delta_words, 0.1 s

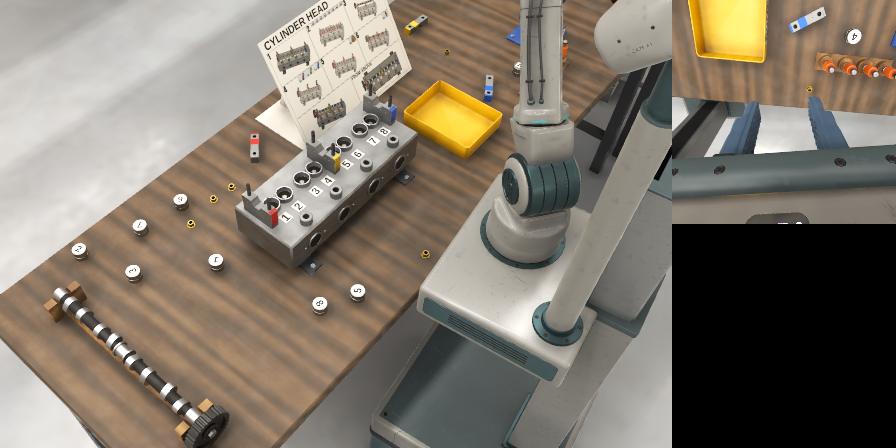R 437 989 1368, 0 100 -1, 51 1 86, 46. Base. Camera 1312, 0 80 61, 100 0 0

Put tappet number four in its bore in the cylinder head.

R right 12 down 45 away 29 ccw 1 B500500500
